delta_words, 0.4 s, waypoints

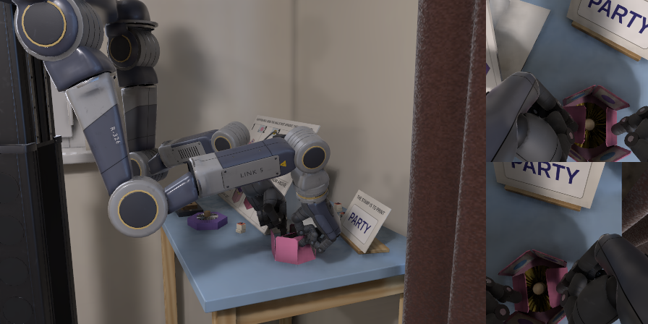R 120 327 841, -44 81 39, 89 46 7, 0, tips 21 44 80, 17 48 125, 6 43 74, -10 40 66, -22 39 60. L 82 326 895, 21 80 -56, -48 -42 -77, 0, tips 21 -44 81, 17 -47 124, 6 -44 75, -10 -40 66, -22 -39 60. Base. Camera 369, 0 18 98, 100 2 0

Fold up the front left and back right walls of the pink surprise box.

R left 2 down 2 away 2 tipaway 0t500500499i500500500m500501501r500500500l500500500 L right 4 down 11 near 11 tipaway 0t500500500i500499500m500500500r500500500l500500500 B500500500
